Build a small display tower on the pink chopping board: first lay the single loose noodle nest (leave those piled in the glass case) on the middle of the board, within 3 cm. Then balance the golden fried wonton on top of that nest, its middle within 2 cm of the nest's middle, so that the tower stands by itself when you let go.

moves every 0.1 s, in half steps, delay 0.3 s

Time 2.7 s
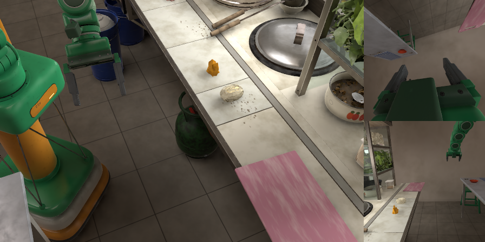C549 R453641389521566428597496525094e396558473

hold
R511510512503502494500
R533526529508504482500
R552540546513506471500
R564550558518506464500
R571554563523508459500
R575554565528510456500
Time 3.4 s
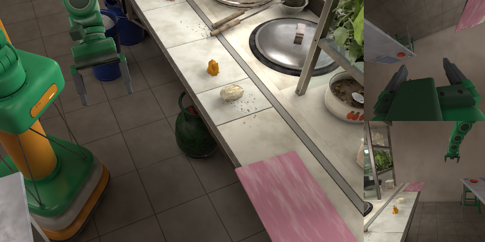C549 R457644393525567430597487522094e398560475

R573554566533510458500
R571554567538510457500
R574554568542512457500
R573554566547512461500
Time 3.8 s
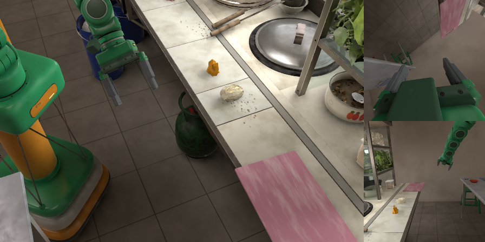C549 R472656407541568439589456510094e405567483

R570556566550512466500
R570556568553514467500
R567554568554516473500
R569552567556514477500
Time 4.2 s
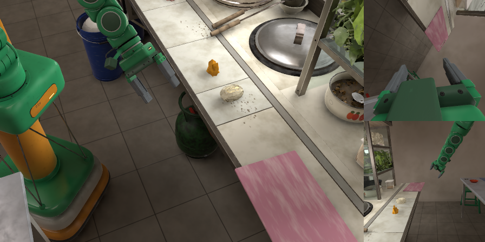C549 R488668421556570456572433484094e412573482

R569554567556514481500
R569552567556516486500
R569554567557516490500
R568554565555514496500
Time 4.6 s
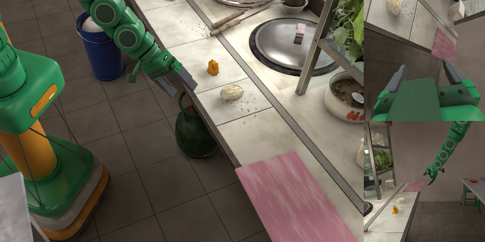C549 R502680435565572477555434449094e421577470

R565554564553514499500
R565554564550516503500
R565554564547516505500
R565556564543514507500
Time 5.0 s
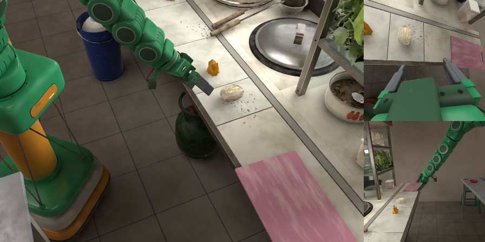C549 R517692450567574498545458421094e432585454

R557546555536512507500
R545542546527510507500
R530526529517506506500
R511510512508502502500
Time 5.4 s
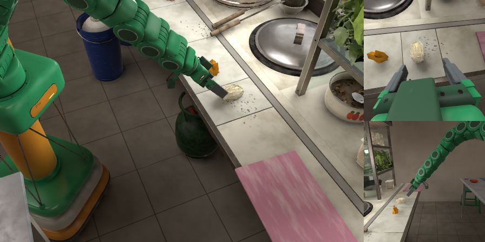C549 R531703464563576516536489407094e443600444

R503502501
hold
hold
R511512503500498500500
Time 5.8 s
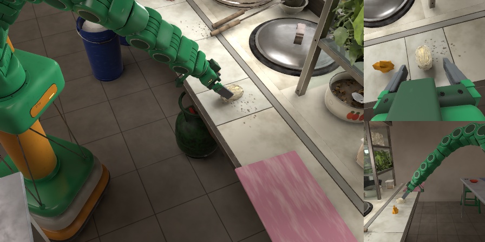C549 R536707470562576521533500406094e449608444

R526532508499492503500
R534544510499492503500
R534544510498494501500
R528536512
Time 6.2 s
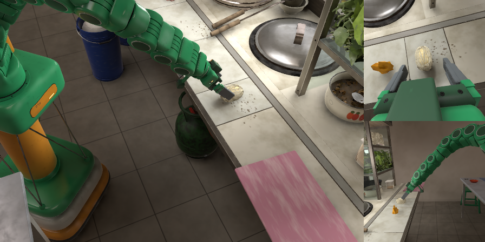C549 R538709470561576522534500406094e450610444

R523526508
R513516506
hold
R500500500
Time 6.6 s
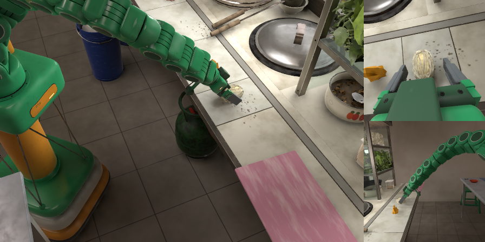C549 R545718472559577524538500408094e455621447

hold
hold
hold
R500498500
hold
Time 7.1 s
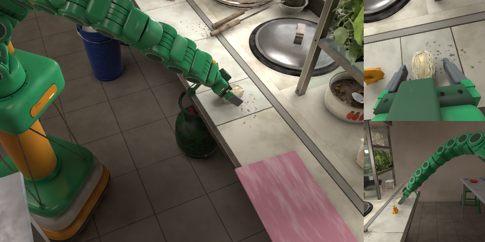C549 R546720473559577524538500407094e456624448

hold
R500498500500500500460
R500498500500500500460
R499500498500500500462
hold
R500500500
hold
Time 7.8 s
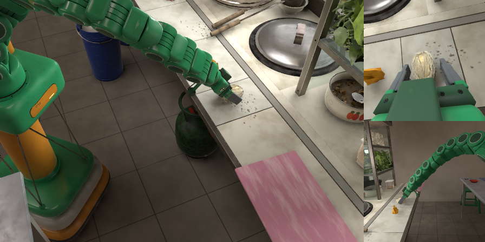C549 R546720473559577524538500407071e456623448

hold
hold
R500498500500500500497
hold
R500500500500500500497
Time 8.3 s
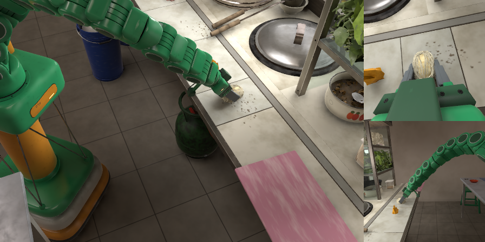C549 R546720473559577524538500407048e456623448

hold
hold
hold
R501468497
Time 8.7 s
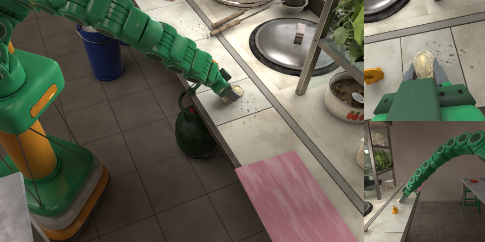C549 R546720473559577524538500407044e456623448

R503438489
R510440457500506500500
R517458425502514499500
R521478405502518499500
R525492395499520498500
